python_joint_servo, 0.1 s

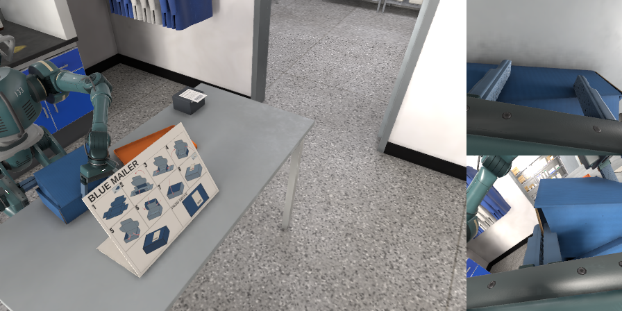R joints 68 62 -82 106 -5 45 -80, 431 -92 120, 2 100 0, 93 -2 -37, 2. L joints 103 9 -113 54 -52 71 36, 588 14 55, -1 -30 -95, -3 -95 30, 89. Torso joints 253. Base. Camera 1485 -365 964, -46 60 -66, 79 61 0
right.servo_j([1.181, 1.084, -1.429, 1.855, -0.089, 0.786, -1.392])
right.gripper.move(0.002)
left.servo_j([1.799, 0.149, -1.971, 0.935, -0.916, 1.239, 0.621])
left.gripper.move(0.089)
torso.move(0.253)
base.move(0.000, 0.000, 0.000)

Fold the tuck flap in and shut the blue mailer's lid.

right.servo_j([1.173, 1.084, -1.422, 1.855, -0.081, 0.784, -1.407])
right.gripper.move(0.000)
left.servo_j([1.799, 0.149, -1.971, 0.936, -0.916, 1.238, 0.622])
